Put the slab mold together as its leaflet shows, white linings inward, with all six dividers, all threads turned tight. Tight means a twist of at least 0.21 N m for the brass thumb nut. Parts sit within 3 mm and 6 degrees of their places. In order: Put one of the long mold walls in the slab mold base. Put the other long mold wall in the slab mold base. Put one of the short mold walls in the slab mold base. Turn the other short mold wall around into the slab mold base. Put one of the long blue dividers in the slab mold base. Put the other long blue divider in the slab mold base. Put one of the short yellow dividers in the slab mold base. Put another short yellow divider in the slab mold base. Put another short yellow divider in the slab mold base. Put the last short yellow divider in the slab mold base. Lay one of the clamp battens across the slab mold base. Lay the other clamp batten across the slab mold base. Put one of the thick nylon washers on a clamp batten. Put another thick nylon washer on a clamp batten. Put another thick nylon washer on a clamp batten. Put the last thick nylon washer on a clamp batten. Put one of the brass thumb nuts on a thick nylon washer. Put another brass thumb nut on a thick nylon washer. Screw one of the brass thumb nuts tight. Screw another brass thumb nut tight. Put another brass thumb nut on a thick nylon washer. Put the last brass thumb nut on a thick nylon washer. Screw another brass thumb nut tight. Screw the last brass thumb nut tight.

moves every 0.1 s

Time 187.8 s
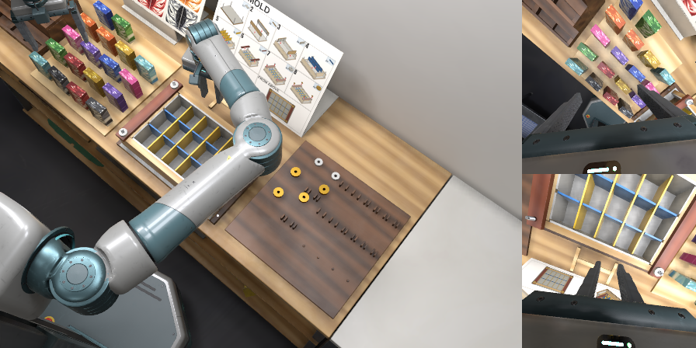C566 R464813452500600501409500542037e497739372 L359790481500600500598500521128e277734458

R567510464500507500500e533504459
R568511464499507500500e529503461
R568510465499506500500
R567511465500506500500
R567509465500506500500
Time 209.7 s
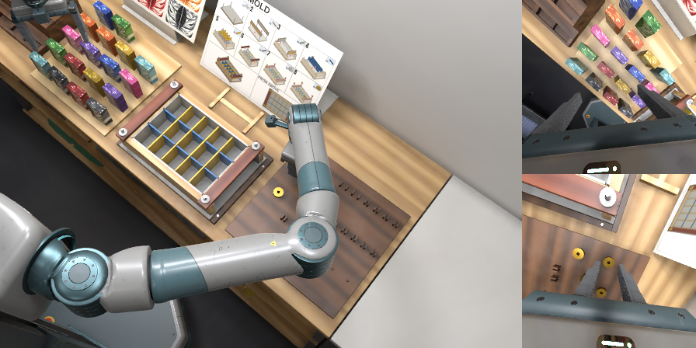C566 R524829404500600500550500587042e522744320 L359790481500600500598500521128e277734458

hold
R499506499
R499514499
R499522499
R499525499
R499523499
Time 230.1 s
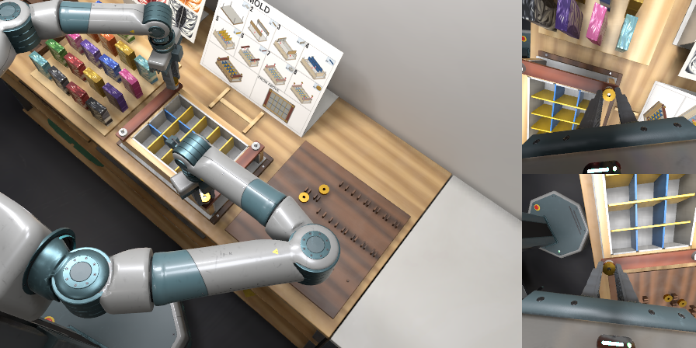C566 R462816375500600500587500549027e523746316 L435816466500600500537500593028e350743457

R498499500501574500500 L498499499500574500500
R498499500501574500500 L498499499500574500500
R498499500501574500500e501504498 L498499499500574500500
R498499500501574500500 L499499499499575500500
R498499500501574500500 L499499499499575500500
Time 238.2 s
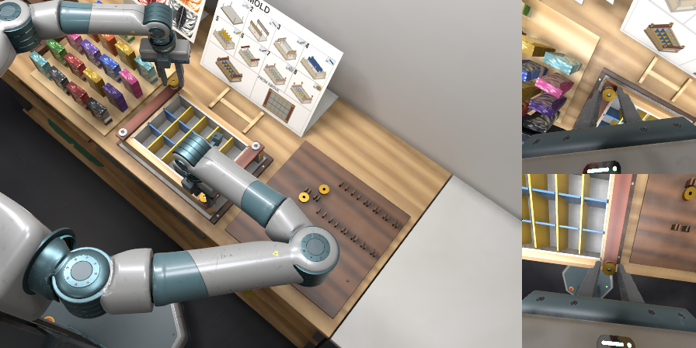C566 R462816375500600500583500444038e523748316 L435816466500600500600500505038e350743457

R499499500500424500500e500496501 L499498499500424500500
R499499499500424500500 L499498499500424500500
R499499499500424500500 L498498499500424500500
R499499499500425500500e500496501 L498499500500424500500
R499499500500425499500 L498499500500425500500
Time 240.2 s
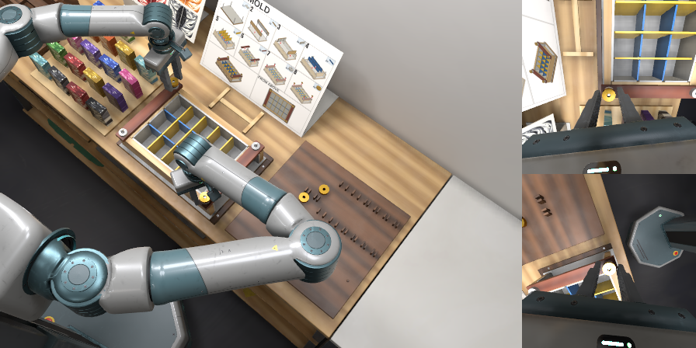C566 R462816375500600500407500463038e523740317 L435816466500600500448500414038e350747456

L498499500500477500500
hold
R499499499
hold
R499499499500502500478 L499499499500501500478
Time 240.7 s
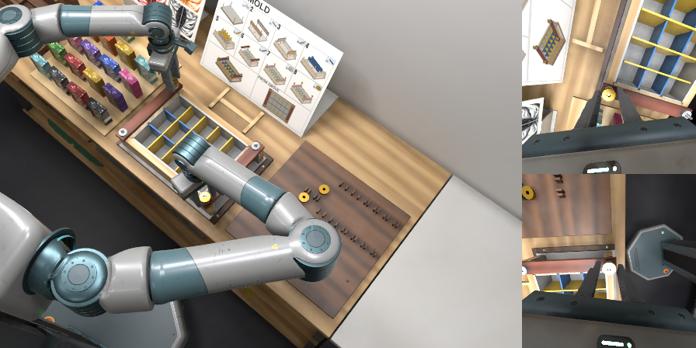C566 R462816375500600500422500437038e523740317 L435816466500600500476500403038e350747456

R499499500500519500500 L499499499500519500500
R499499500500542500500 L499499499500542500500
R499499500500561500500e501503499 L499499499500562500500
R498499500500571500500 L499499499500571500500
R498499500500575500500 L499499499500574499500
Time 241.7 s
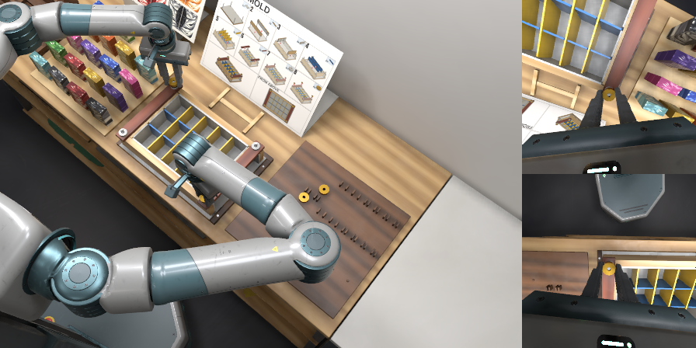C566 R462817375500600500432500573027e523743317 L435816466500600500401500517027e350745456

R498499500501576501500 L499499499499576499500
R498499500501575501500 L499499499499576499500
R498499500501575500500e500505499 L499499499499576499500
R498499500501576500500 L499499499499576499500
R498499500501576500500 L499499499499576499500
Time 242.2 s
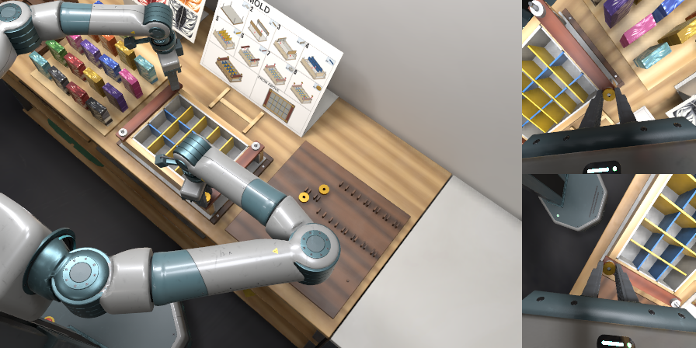C566 R462817375500600500540500592027e523745316 L435816466499600500477500597027e350744456

R498499500501576500500e500504499 L499499499499576499500
R498499500501576500500 L499499499499576499500
R498499500501576500500 L499499499499576499500
R498499501501576500500e500504500 L499499499499576499500
R498499501501576500500 L499499499499576500500
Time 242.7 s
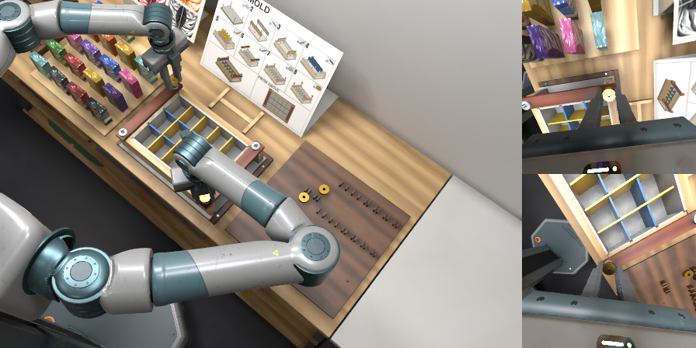C566 R462817375500600500599500510027e523747316 L435816466500600500573500568027e350743457

R498499501500576500500 L499499499499576500500
R498499501500576500500 L499499499499576500500
R499499501500576500500e500503500 L499499499499576500500
R499499500500576500500 L499499499499575500500
R499499500500576500500 L499499499500575500500
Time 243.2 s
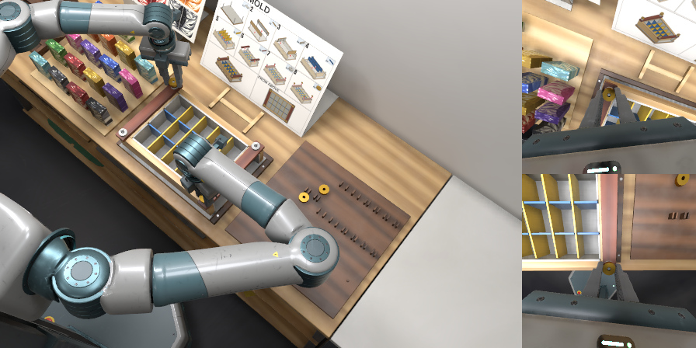C566 R462817375500600500558500418027e523748316 L435816466500600500595500470027e350743457

R499499500500576500500 L499499499500576499500
R499499500500576500500e499505501 L499499499500576499500
R499499500500550500500 L498499499500551499500
R499499500500506500500 L498499499500506500500
R499499500500463500511 L498499499500464500511
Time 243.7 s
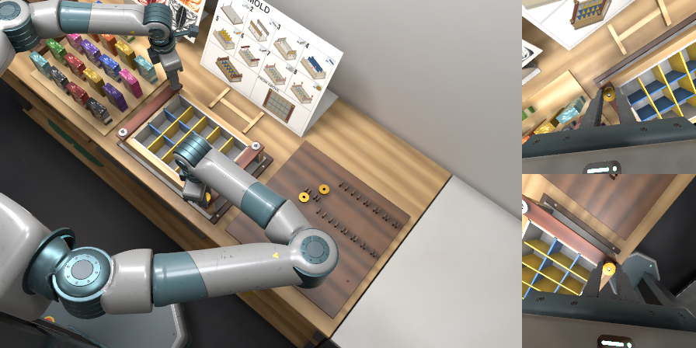C566 R462817375500600500481500402027e522750316 L435816466500600500544500410027e350743457

R499499500500438500500e500496502 L499499499500438500500
R499499500500427500500 L499499499500428500500
R498499499500424500500 L499499500500425500500
R498499499500424500500e500495502 L498499500500424500500
R498499500501424500500 L498499500500424500500
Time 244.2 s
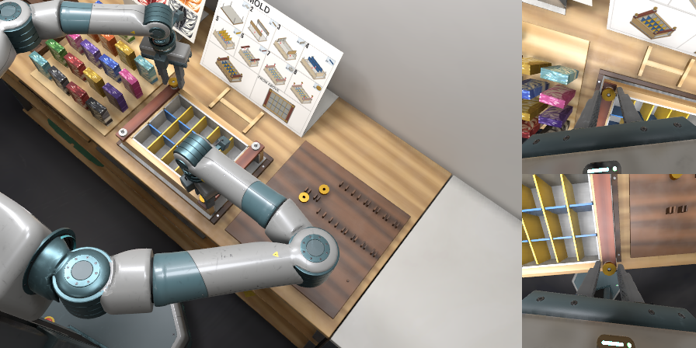C566 R462817375500600500568500426038e523749316 L435816466499600500598500482038e350743456

R499499500501424500500 L498499499500424500500
R499499499501424500500e499495501 L498499499500424500500
R499499499500425499500 L499499499500424500500
R499499499500425499500 L499499500500424500500
R498499500500424499500 L499499500500424500500
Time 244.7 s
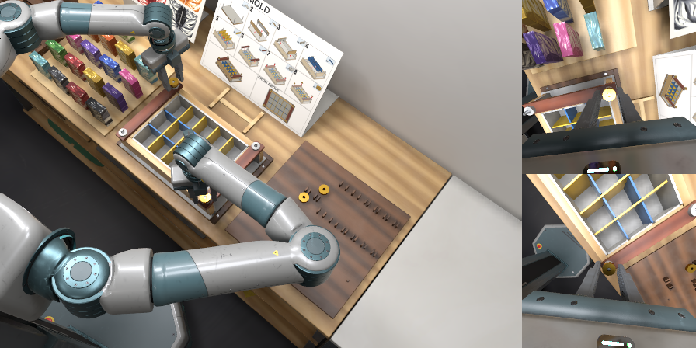C566 R462817375500600500597500522038e523747316 L435817466500600499564501577038e350744456

R498499500500424500500e500495502 L499499499500424500500
R498499500500424500500 L498499499501425500500
R499499499500424500500 L498499499501425501500
R499499499500424500500e500495501 L498499499500425501500
R499499499500424500500 L499499500500424500500e503500499
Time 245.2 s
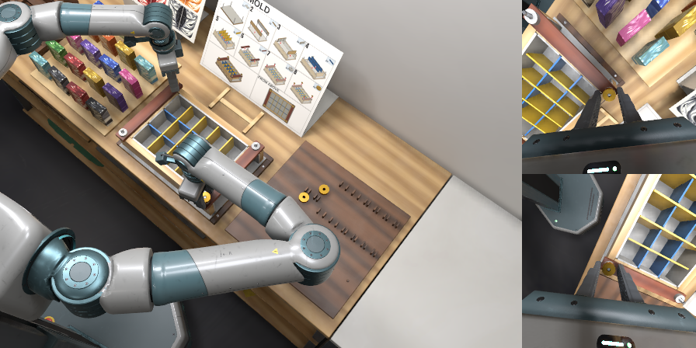C566 R462817375500600500538500592038e523745316 L435817466500600500475500597038e350745456

R499498500500425500500 L499499500500424500500
R499498500500425499500 L498499500501424500500
R498499500500424499500 L498499499500424500500
R498499500500424499500e500494504 L498499499500424500500
R498499500500424500500 L499499499500424500500
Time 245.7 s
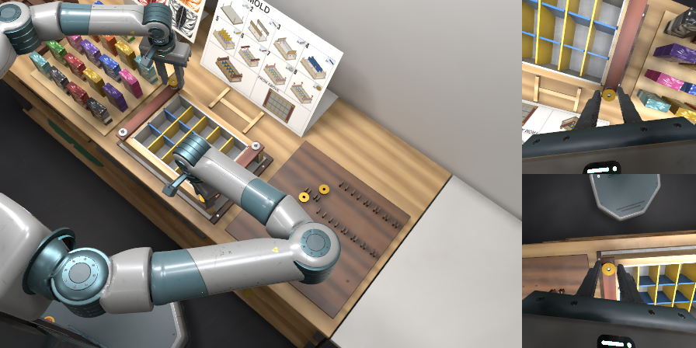C566 R462817375500600500430500572038e523743317 L435817466500600500401500515038e350745457

R499499500500424500500 L499499500500424501500
R499499499500424500500 L499499499500424501500
R499499499500424499500e501495501 L499499499500424501500
R499499499500425499500 L498499499500425500500
R498499500500431499500 L498499499500432500500
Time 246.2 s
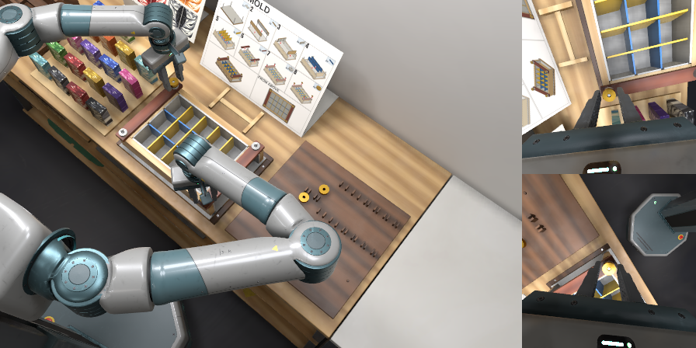C566 R462817375500600500403500475038e523741317 L435817466500600500438500422038e350747456

R498499500500452500500 L498499500500452500500
hold
hold
R499499499
hold
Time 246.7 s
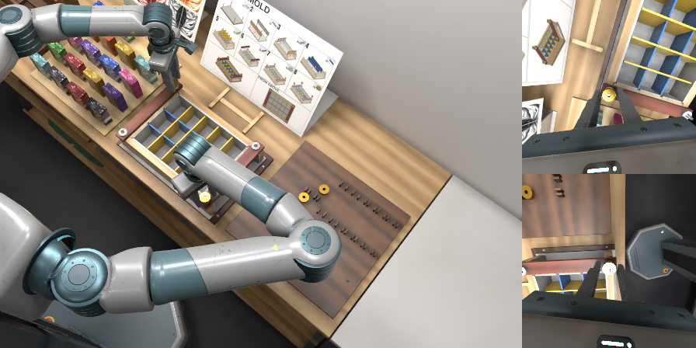C566 R462817375500600500422500438038e523741317 L435817466500600499475499403038e350747456

R499499499500501499478 L498499499500501500478
R499499499500517499500 L498499499500517500500
R499499500500540500500e499501502 L498499499500540500500
R499499500500560500500 L498499499500560500500
R499499500500570500500 L498499499500570499500
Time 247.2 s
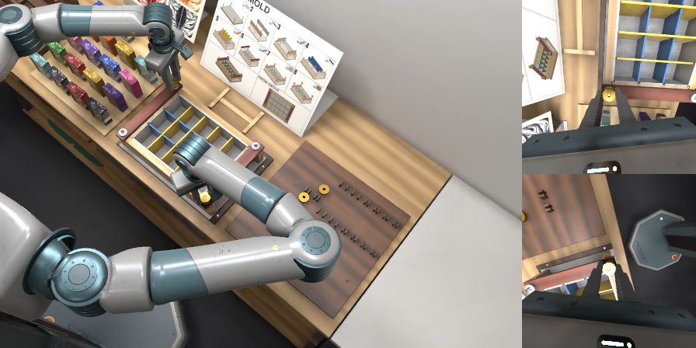C566 R462817375500600500406500467027e523741317 L435817466500600500445499416027e350747456

R499499500500574500500 L498499499500574499500
R498499499500575500500e500505500 L499499499500575499500
R498499499500576500500 L499499499500576499500
R498499499500576500500e501502499 L499499499500576499500
R498499500500576500500 L499499499500576499500
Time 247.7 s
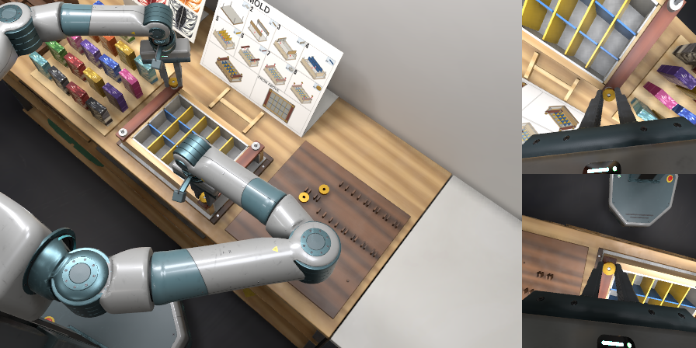C566 R462817375500600500417500556027e523743317 L435817466499600500400499494027e350745456

R498499500500576500500 L499499499499576499500
R498499500500576500500e500503501 L499499499499576499500
R498499500500576500500 L499499499499576499500
R498499500501576500500 L499499499499576499500
R498499500501576500500 L499499499499576499500
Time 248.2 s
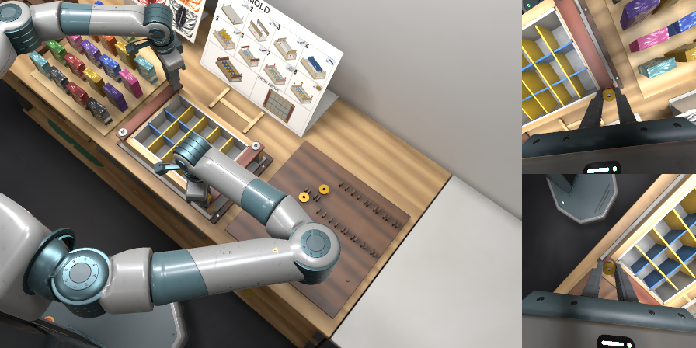C566 R462817375500600500518500598027e523744317 L435817466499600500455499589027e350744456

R498499500501576500500e500505499 L499499499499576499500
R498499500501576500500 L499499499499576499500
R498499501501576500500 L499499499499576500500
R498499501501576500500e499505501 L499499499499576500500
R498499501501576500500 L499499499499576500500
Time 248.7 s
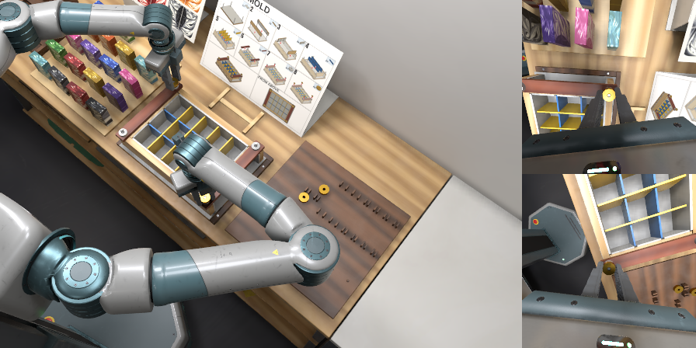C566 R462817375500600500591500542027e523747316 L435817466500600501547499588027e350744457

R498499501501575500500 L499499499499576500500
R498499501501575500500e499504501 L499499499499576500500
R498499501501576500500 L499499499499576500500
R498499501501576500500 L499499499499575500500
R499499501501576500500 L499499499499575500500
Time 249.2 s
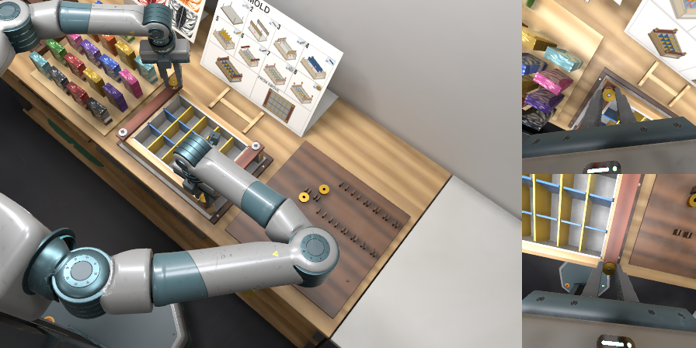C566 R462817375500600500582500442027e523748316 L435817466500600500600500503027e350743457

R499499501500576500500e499504501 L499499499500576500500
R499499501500576500500 L498499499500576500500
R499499500500576500500 L498499499500576500500
R499499500500555500500 L498499499500555500500
R499499500500511500500 L498499499500511500500
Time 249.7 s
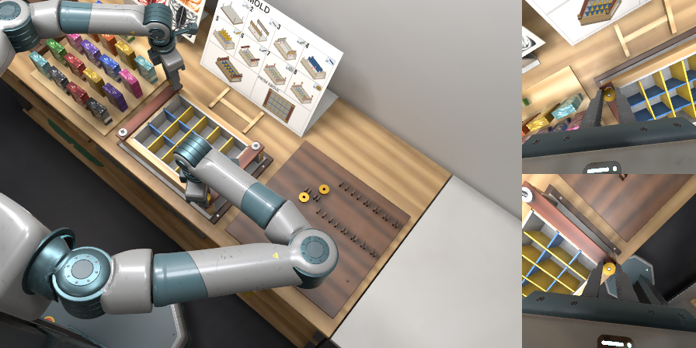C566 R462817375500600500483500401027e522751316 L435817466500600500546500411027e350743457

R499499500500467500511e500497502 L498499499500468500511
R499499500500439499500 L498499499500439500500
R499499500500428499500 L499499499500428500500
R499499499501425500500e500494500 L499499500500425500500
R499499499500424500500 L499499500500424500500
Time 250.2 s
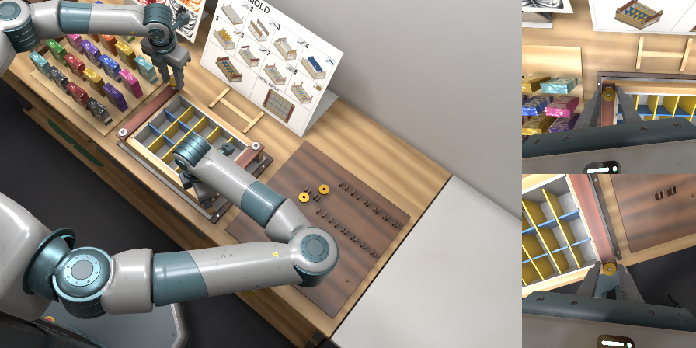C566 R462817375500600500549500413038e522749316 L435817466500600500592500460038e350743457

R499499499500424500500 L498499499500424500500
R498498500500424500500e500494503 L498499499500424500500
R498499500500424500500 L498499499500424500500
R498499500500424500500 L499499500500424500500
R499499500500425500500 L499499500500425500500
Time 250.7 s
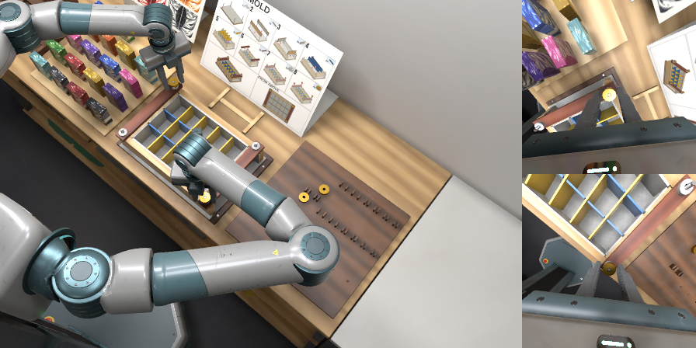C566 R462817375500600500599500489038e523747316 L435817466500600500586500551038e350744457

R499499499500425500500e500496501 L499499499500425500500
R499499499500425500500 L499499499500425500500
R499499499500424500500e500492502 L498498499500424500500
R498499500500424500500 L498499500500424500500
R498499500500424500500 L498499500500424500500
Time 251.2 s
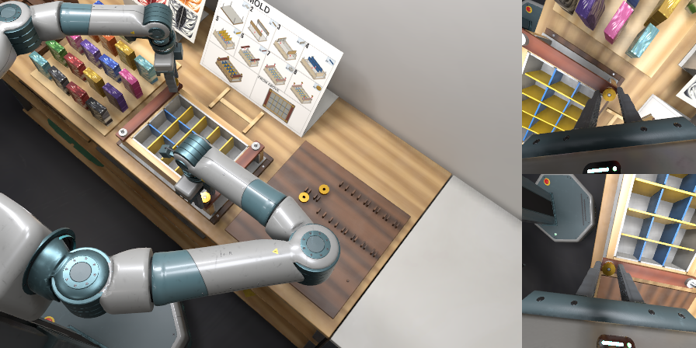C566 R462817375500600500550500587038e523745316 L435817466500600500487500599038e350745457

R498499500500424500500 L499499500500424501500
R499499499500424500500e500496501 L499499499500424501500
R499499499500424500500 L499499499500424501500
R499499499500424500500 L498499499501424500500e501500500
R498499500500424500500e501496501 L498499499501424500500
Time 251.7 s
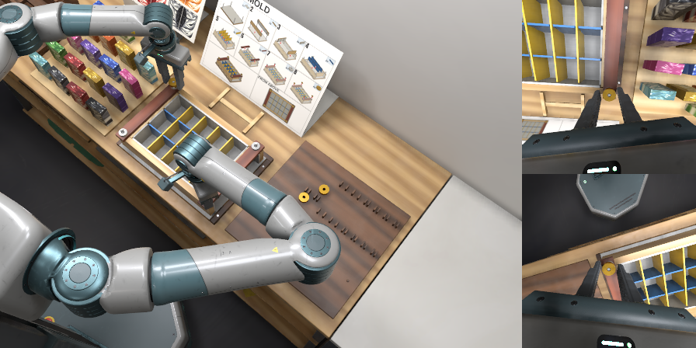C566 R462817375500600500449500586038e523744317 L435817466500600499407500538038e350746456

R498498500501424500500 L498499500501424500500
R499498500501425500500e499492502 L499499500500425500500
R499499499500425499500 L499499500500425500500
R499499499500425499500 L499499499500424500500
R498499500500424499500 L498499499500424501500
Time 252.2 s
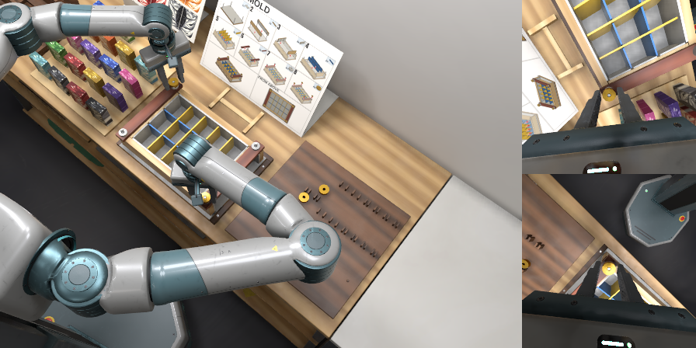C566 R462817375500600500400500498038e523741317 L435817466500600500421500438038e350746457

R498499499500429500500e500496501 L498499499500429501500
R499499500500450500500 L498499499500450500500
R499499500500472500500
L499499499500490500500
hold
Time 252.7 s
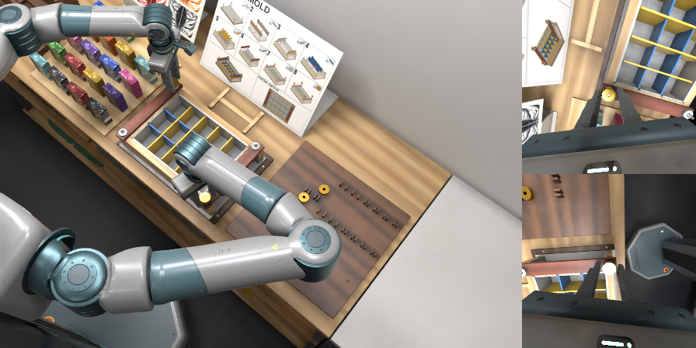C566 R462817375500600500422500438038e523740317 L435817466500600500475500403038e350747456

hold
R499499499500504499478 L499499499500504500478
R499499499500524500500 L498499499500523499500
R499499499500547500500 L498499499500546499500
R499499499500564500500e499504501 L498499499500564499500
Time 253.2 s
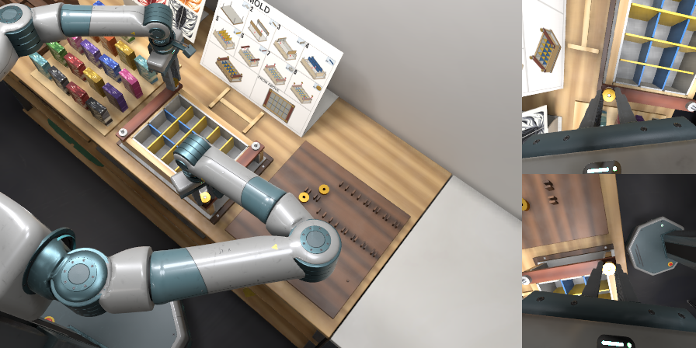C566 R462817375500600500411500455027e523741317 L435817466500600500457500410027e350746456

R499499499500572500500 L498499499500573500500
R498499499500575500500 L498499499500575500500
R498499499500576500500 L498499499500576499500
R498499499500576500500e500505500 L498499500500576499500
R498499499500576500500 L498499500499576499500
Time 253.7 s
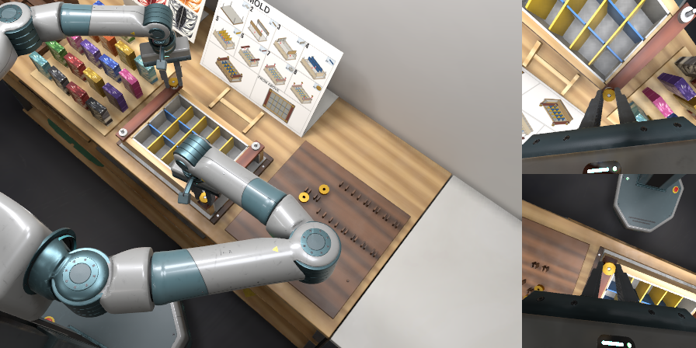C566 R462817375500600500415500553027e523743317 L435817466500600500400500491027e350745456

R498499499500576500500e499502502 L499499500499576499500
R498499500500576500500 L499499500499575499500
R497499500500576501500 L499499500500575499500
R497499500500575501500 L499499500500576499500
R497499500500575501500e500505499 L499499499500576499500
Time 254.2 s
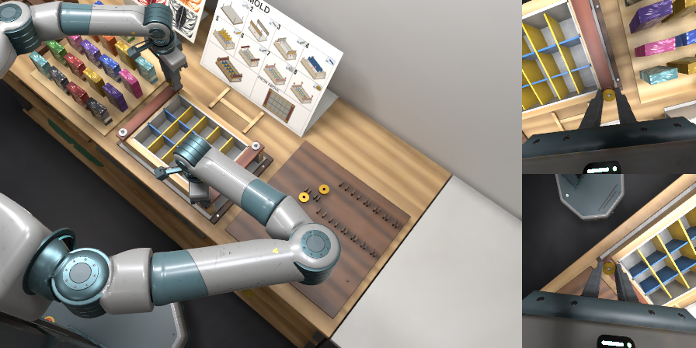C566 R462817375500600500504500600027e523745316 L435817466499600500442500582027e350744456

R497499500500576500500 L499499499499576499500
R497499500500576500500 L499499499499576499500
R497499500501576500500e500503500 L499499499499576499500
R498499501501576500500 L499499499499576499500
R498499501501576500500 L499499499499576499500
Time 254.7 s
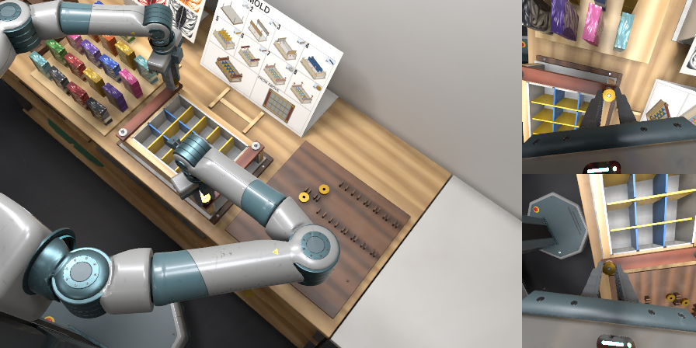C566 R462817374500600500589500546027e523746316 L435817466500600500542500591027e350744457

R498499501501573500500 L499499499499573500500
R499499499500488500500e500500500 L498499499500488500500
R499499499
R499499499 L498499500
hold
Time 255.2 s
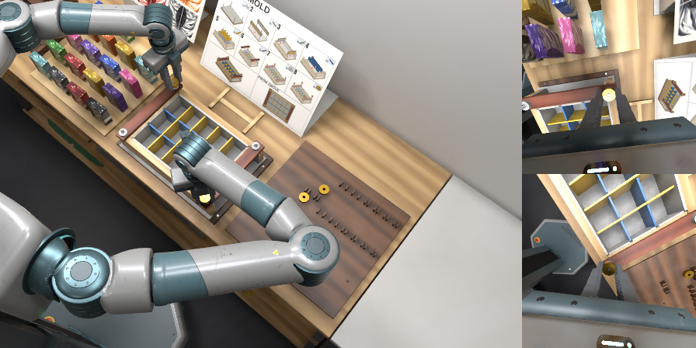C566 R462817375500600500596500528027e523747316 L435817466500600500560500580027e350744457

hold
R499499499500505500500 L498499500500505500500
R499499499500515500500 L498499500500514500500
R499499499500516500500 L498499500500516500500
hold
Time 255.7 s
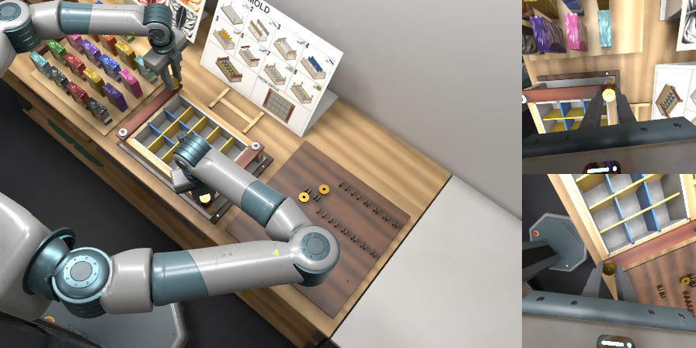C566 R462817375500600500596500527027e523747316 L435817466500600500560500580027e350744457

hold
hold
hold
R499499499500509499500
R499499499500515499500
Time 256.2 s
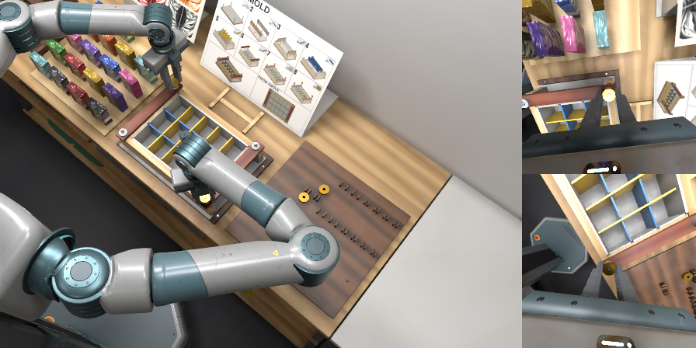C566 R462817375500600500598500522027e523747316 L435817466500600500563500578027e350744457

R499499499500514499500
hold
hold
R499499499500503500500
hold
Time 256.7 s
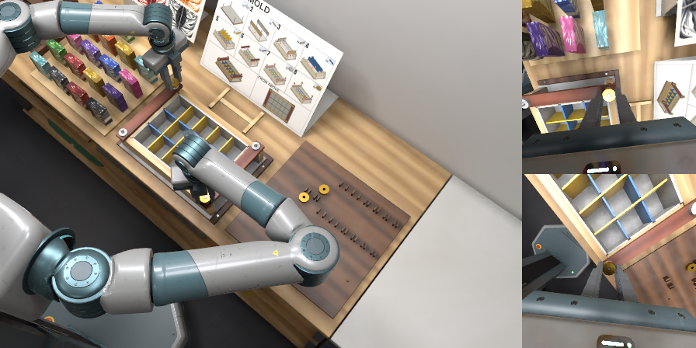C566 R462817375500600500599499511027e523747316 L435817466500600500564500577027e350744457

hold
R499499499499502500517 L498499500501501500517
hold
R499499499500501500500
hold
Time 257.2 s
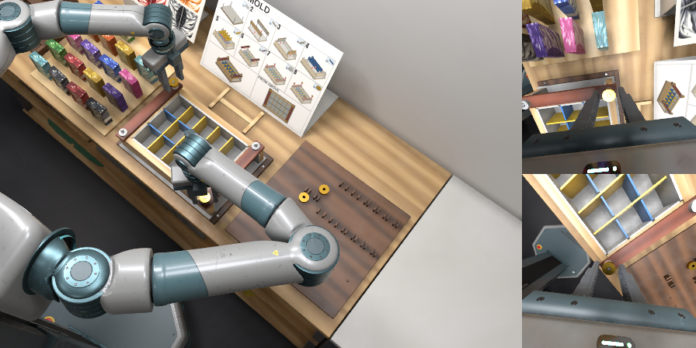C566 R462817374500600499600500509044e523748316 L435817466500600501564500577044e350743457

hold
R498499500
hold
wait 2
R499489499 L498489500
R502479500500498500500 L495479502500499500500
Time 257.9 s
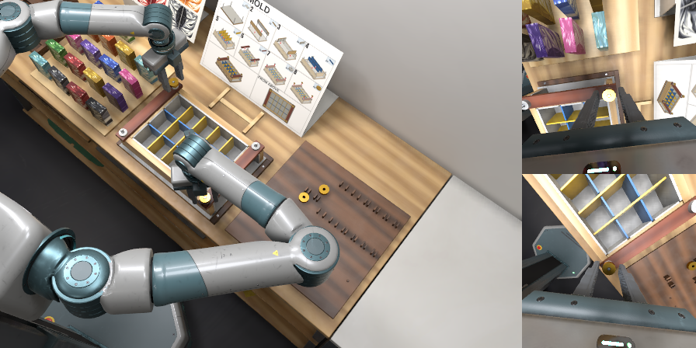C566 R462817374500600500600500509044e523747316 L435817466500600501564500577044e350743457

R515474503500488500500 L482470513500496500500
R531477506500476500496e504482480 L467469525500492500500
R547489508500465500500 L455470536500489500500
R557500510500458500500 L449473540499488500500
R562509511500454500500 L447475543499487500500
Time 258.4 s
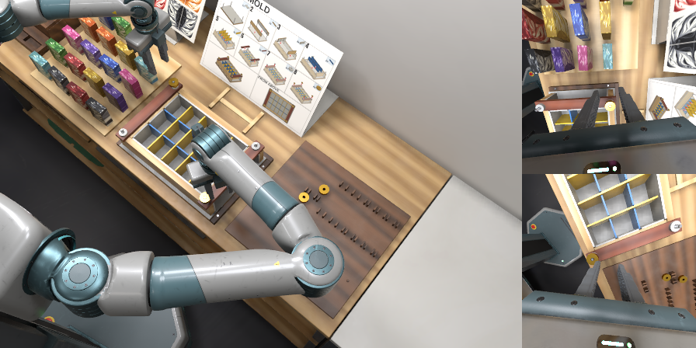C566 R472810377500600500594500535040e524742308 L425806474500600501558500582044e339737460

R564513511500453499500 L446475543499487500500
R564513511500452499500 L446475543500486500500
R564513511500452499500 L446475543500486500500
R564513511500452499500 L445475544500486500500
R565513511501452499500e500500497 L446476543500487500500
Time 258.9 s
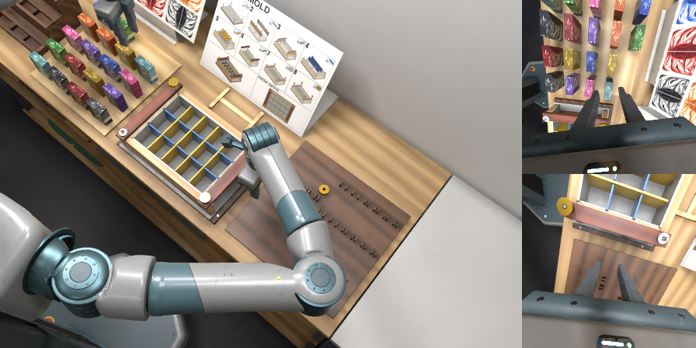C566 R498815381499600499553501585040e524743300 L404797492500600500541500591044e322732463

R565513511501452499500 L448477542500487500500
R565513512501452499500 L451479539500488500500
R564513511500452499500 L462488530500491500500
R563514512500453499500 L473498520500494500500
R562513511500454499500 L485503510
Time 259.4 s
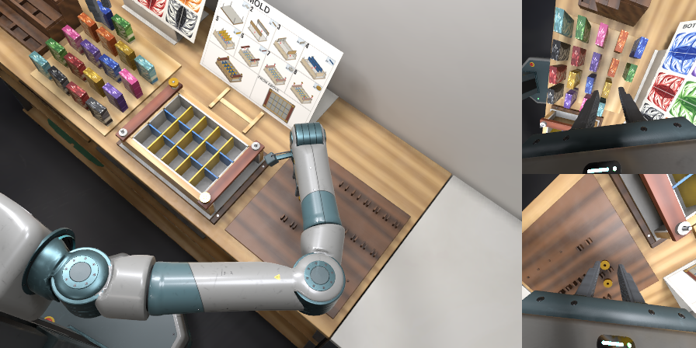C566 R527822386499600499483501599040e524744302 L385789508501600499525500597044e311729464

R557513510501457499500
R543515508501467499500
R528516505501478499500
R513512503
R505506501500495498500
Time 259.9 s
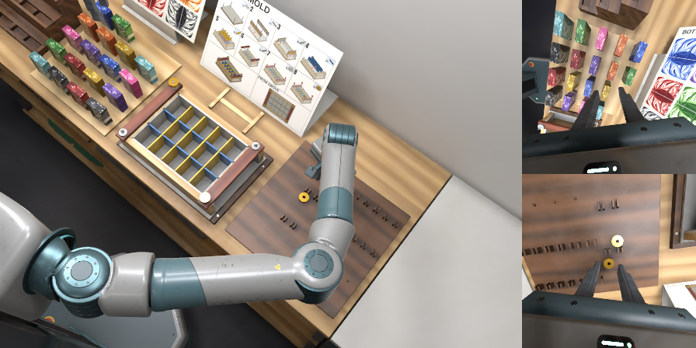C566 R544828390499600500443500582040e524747308 L383790510500600500524500597044e310730464

hold
hold
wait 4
L499500499
hold
hold
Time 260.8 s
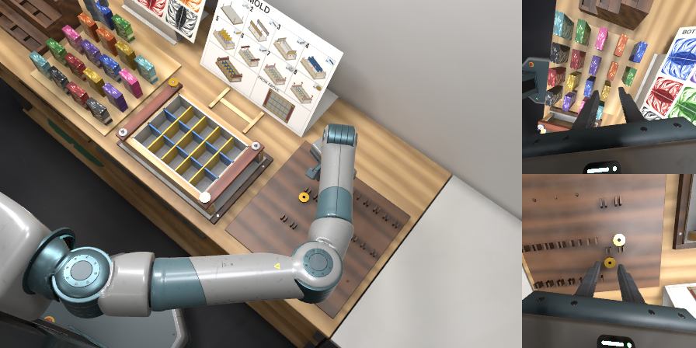C566 R544829390500600499442501582040e524747308 L383790510500600500524500597044e311730464

R498506500
R498514501
R498522501
R498525501
R499523501501500500500
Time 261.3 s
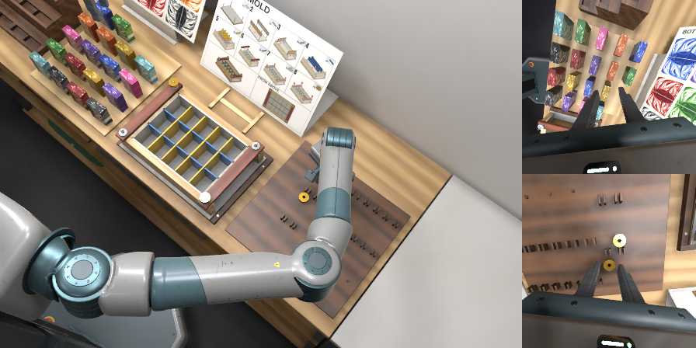C566 R544835390500600499442501582040e523749309 L383790510500600500524500597044e311730464

R498519500
R499511500
hold
hold
hold
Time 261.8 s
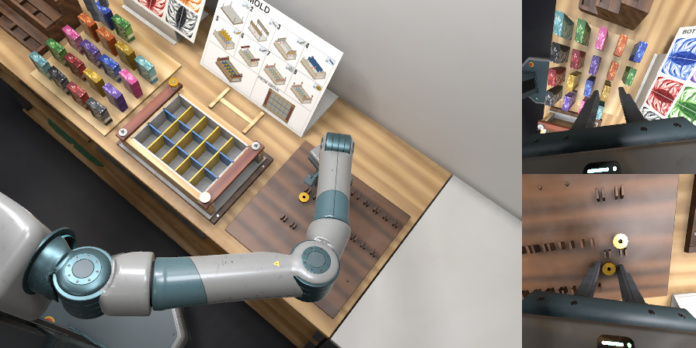C566 R544840390500600500442500582040e523752310 L383790509500600500524500597044e311730464

hold
R499499499500500500460
hold
hold
hold
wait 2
